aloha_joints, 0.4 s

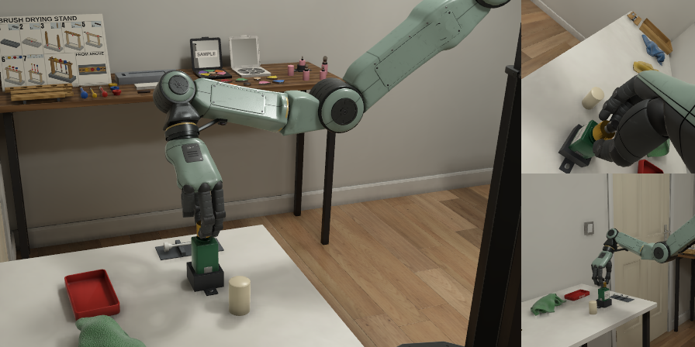R joints -9 45 59 38 -105 -87, 677 214 129, 0 0 -100, -26 96 0, 31, tips 19 30 149, 31 81 150, 8 80 150, -13 52 67. Torso joints 635. Camera 720 1358 685, -12 -92 -37, -99 12 2
[-0.154, 0.792, 1.025, 0.669, -1.834, -1.510, 0.27, 0.019, 0.030, 0.149, 0.031, 0.081, 0.150, 0.008, 0.080, 0.150, -0.013, 0.052, 0.067, 0.635]

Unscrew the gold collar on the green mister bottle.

[-0.160, 0.585, 1.411, 0.557, -1.640, -0.929, 0.27, 0.019, 0.031, 0.149, 0.031, 0.081, 0.150, 0.008, 0.081, 0.150, -0.013, 0.049, 0.079, 0.635]
